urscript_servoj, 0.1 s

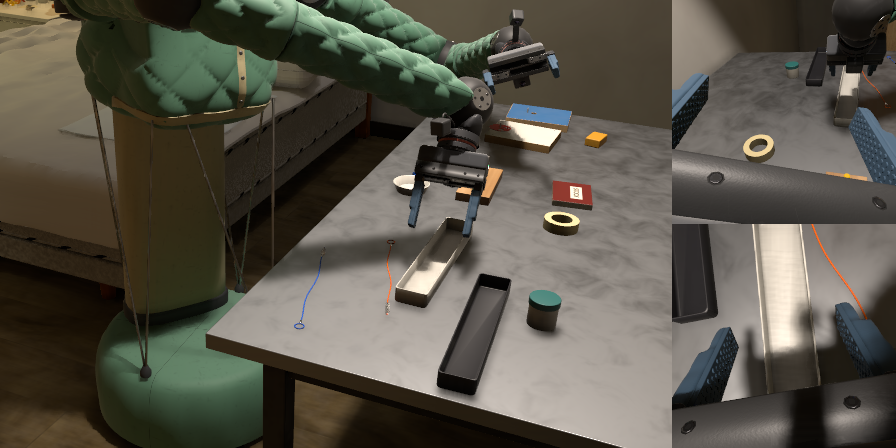R joints 101 7 -114 87 -108 93 132, 847 66 73, 39 -49 -78, -78 -63 0, 77. L joints -12 62 18 130 90 -25 141, 657 406 222, 79 -60 -7, -59 -73 -34, 110. Torso joints 586. Camera 1726 -719 618, -75 50 -43, 54 84 4
servoj([1.7596, 0.1286, -1.9965, 1.5267, -1.8845, 1.6205, 2.3024]) # right
rq_move(77) # right
servoj([-0.2178, 1.0755, 0.3069, 2.2657, 1.5720, -0.4357, 2.4542]) # left
rq_move(0) # left
set_torso([0.586])

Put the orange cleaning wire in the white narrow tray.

servoj([1.7979, 0.1818, -1.9978, 1.6062, -1.9336, 1.5536, 2.1886]) # right
rq_move(69) # right
servoj([-0.2173, 1.0760, 0.3062, 2.2654, 1.5710, -0.4356, 2.4555]) # left
